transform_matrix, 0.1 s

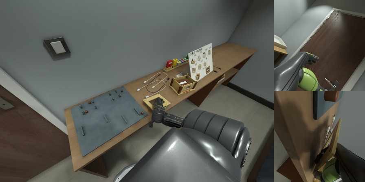R 293 -498 21, -17 -84 -51, 98 -15 -9, 19, tips 13 26 124, 23 55 123, 4 66 125, -10 43 56, -22 42 51. L 254 437 388, 90 -44 0, -42 -85 -33, 96, tips 15 12 123, 21 -106 124, 4 -106 125, -13 -107 122, -28 -104 102. Base. Head -40 45. Camera 80 -53 632, 54 -45 -71, -64 -77 0
right matrix: -0.003 0.985 -0.175 0.293 0.520 -0.148 -0.841 -0.498 -0.854 -0.094 -0.512 0.021; gripper: 0.019; thumb: 0.013 0.026 0.124; index: 0.023 0.055 0.123; middle: 0.004 0.066 0.125; ring: -0.010 0.043 0.056; little: -0.022 0.042 0.051
left matrix: -0.145 -0.417 0.897 0.254 -0.294 -0.848 -0.441 0.437 0.945 -0.328 0.001 0.388; gripper: 0.096; thumb: 0.015 0.012 0.123; index: 0.021 -0.106 0.124; middle: 0.004 -0.106 0.125; ring: -0.013 -0.107 0.122; little: -0.028 -0.104 0.102
base: 0.000 0.000 0.000
head: -0.699 0.792

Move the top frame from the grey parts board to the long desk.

right matrix: -0.005 0.984 -0.176 0.293 0.522 -0.148 -0.840 -0.498 -0.853 -0.096 -0.513 0.021; gripper: 0.005; thumb: 0.013 0.028 0.123; index: 0.023 0.054 0.123; middle: 0.004 0.064 0.124; ring: -0.011 0.043 0.055; little: -0.021 0.041 0.052
left matrix: -0.144 -0.417 0.897 0.254 -0.294 -0.848 -0.441 0.436 0.945 -0.327 0.000 0.388
head: -0.697 0.792
